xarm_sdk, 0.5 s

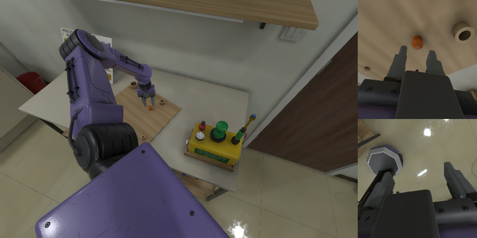R 416 -568 464, 0 0 -100, 0 -100 0, 94. L 347 602 62, -8 -11 -99, 79 -62 0, 38. Base. Head 48 56. Camera 98 53 747, 37 42 -83, 74 -67 0
right.set_servo_cartesian([416.1, -568.4, 464.3, 180.0, 0.0, 0.0])
right.set_gripper_position(850)
left.set_servo_cartesian([346.6, 602.0, 62.5, 179.8, 8.0, 51.8])
left.set_gripper_position(346)
base.move(0.0, 0.0, 0.0)
head.move(48.1, 56.0)

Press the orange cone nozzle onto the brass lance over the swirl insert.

right.set_servo_cartesian([416.2, -568.3, 464.4, 180.0, 0.0, 0.1])
left.set_servo_cartesian([347.6, 602.1, 38.5, 179.8, 8.0, 51.8])
